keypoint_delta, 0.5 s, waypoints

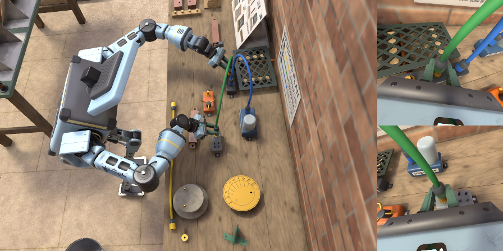R -27 1435 763, 81 59 8, 10 0 -100, 26. L 67 1430 1145, 73 59 -33, -41 0 -91, 26. Base. Camera 1529, -10 87 48, 99 11 0

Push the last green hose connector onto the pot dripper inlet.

R494524502503500474497500526 L496523500510502524490502476 B500500500
